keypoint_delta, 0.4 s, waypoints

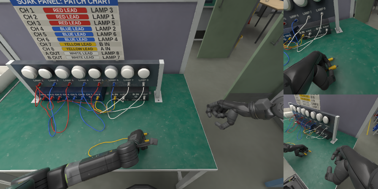R 278 457 278, -46 86 -20, -31 6 95, 13, tips 17 27 106, 17 67 108, 6 44 74, -10 40 66, -21 39 59. L 18 669 284, 40 91 7, 21 -2 -98, 0, tips 18 -35 105, 19 -56 107, 7 -44 69, -10 -40 62, -21 -39 55. Base. Head 0 47. Camera 1485, 0 73 68, 100 0 0

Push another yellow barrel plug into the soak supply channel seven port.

R500500499499500505502499497t500500500i500500500m500500499r500501500l500500499 L483439522525487482510499484t501488494i503512493m500500495r500500496l500500497 B500500500
